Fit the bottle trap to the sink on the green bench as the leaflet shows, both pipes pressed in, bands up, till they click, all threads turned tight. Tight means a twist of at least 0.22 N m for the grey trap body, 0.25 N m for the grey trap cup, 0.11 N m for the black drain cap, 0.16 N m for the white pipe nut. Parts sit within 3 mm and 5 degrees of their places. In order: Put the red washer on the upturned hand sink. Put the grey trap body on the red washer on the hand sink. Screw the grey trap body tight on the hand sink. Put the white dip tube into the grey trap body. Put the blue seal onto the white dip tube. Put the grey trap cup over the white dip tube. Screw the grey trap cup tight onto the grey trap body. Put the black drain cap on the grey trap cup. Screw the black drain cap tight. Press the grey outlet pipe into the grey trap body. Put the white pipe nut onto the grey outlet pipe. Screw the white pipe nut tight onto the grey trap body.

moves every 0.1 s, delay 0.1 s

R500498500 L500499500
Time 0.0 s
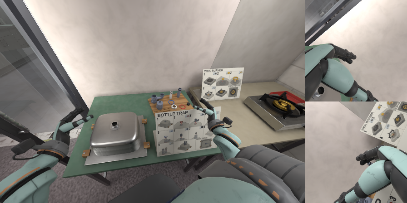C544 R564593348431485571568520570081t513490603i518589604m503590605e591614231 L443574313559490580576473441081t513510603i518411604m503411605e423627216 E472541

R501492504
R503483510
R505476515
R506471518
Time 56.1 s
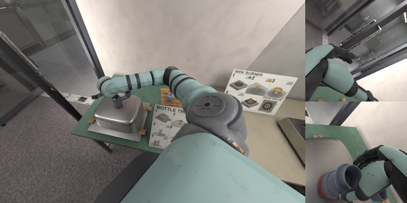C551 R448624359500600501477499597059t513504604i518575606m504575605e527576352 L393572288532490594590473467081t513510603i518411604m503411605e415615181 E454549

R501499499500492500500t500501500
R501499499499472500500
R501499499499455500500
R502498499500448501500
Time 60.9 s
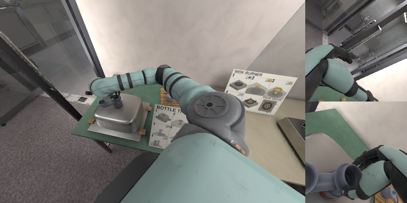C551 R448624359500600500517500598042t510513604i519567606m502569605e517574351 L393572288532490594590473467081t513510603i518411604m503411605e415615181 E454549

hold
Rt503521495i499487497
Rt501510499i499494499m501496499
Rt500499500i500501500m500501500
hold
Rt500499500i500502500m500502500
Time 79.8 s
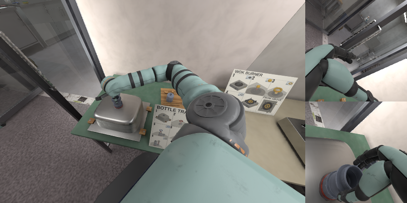C551 R448625359501600500443501582059t513503604i518574605m504575605e536569355 L393572287532490594590473467081t513510603i518411604m503411605e415614181 E454549

R502498499500445501500
R501498499499447501500
R500498500499449501500
R500497501500451501500
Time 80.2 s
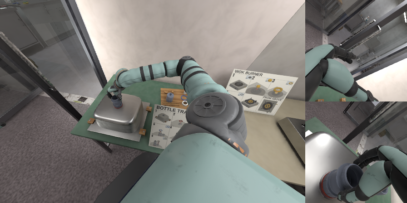C551 R448625358501600500401501514058t513504604i518574605m504575605e542564356 L393572288532490594590473467081t513510603i518411604m503411605e414614181 E454549

R501497500499450501500
R501497499499447501500
R500498498499457501500
R500498498499478501500
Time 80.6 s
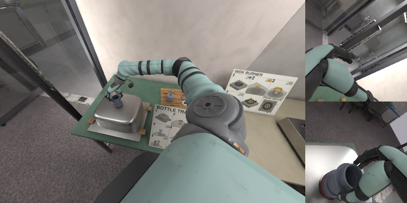C551 R448625358500600500418500443058t513504604i518575605m504575605e534569355 L393572287532490594590473467081t513510603i518411604m503411605e414615181 E454549

hold
hold
hold
Rt500506500i500495500m500494500
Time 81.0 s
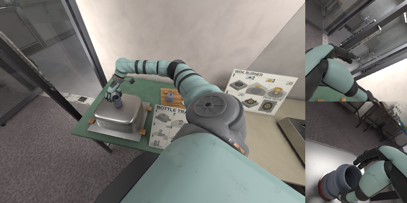C551 R449625358499600500425499434058t513504604i518575605m504575605e533569354 L393572287532490594590473467081t513510603i518411604m503411605e415615181 E454549

Rt500512500i500489500m500489500
Rt500512500i500488500m500488500
Rt500501500i500498500m500498500
Rt501511499i500496499m500497499
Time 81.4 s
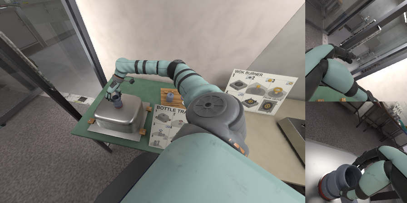C551 R448625358499600500425499434044t513510605i518566606m504568606e533569354 L393572287532490594590473467081t513510603i518411604m503411605e415615181 E454549

Rt502523495i499488497m500493498
Rt502531492i499482496m500490497
hold
R500499499500509500500i500484497
R500499499500525500500
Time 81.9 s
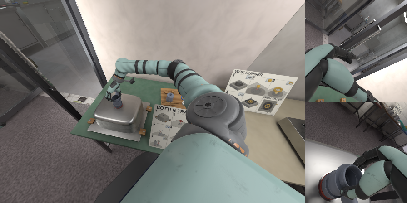C551 R448625358499600499424499435042t512512605i518564605m504569605e534569355 L393572287532490594590473467081t513510603i518411604m503411605e414615181 E454549

R500499500500531500500t503530492
R500499499500525500500
R500499499500518500500
R500499499500516500500
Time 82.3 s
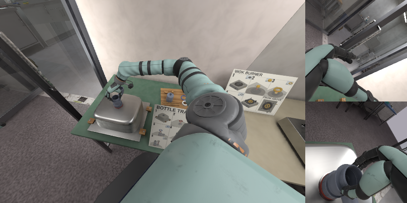C551 R448625358500600500405500469042t512513604i518564605m504569605e540566356 L393572288532490594590473467081t513510603i518411604m503411605e414614181 E454549

R500499500500516500500
R500499500500515500500e503492501
R500499500501515500500
R499499500501516500500t507528492m499488497
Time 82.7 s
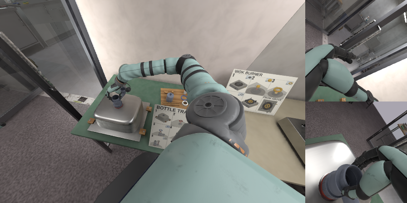C551 R448625359500600500400500492042t510513604i519564605m505570605e542562356 L393572288532490594590473467081t513510603i518411604m503411605e414615181 E454549

R499499501500513501500
Rt509529492i497484496m500494499
hold
hold
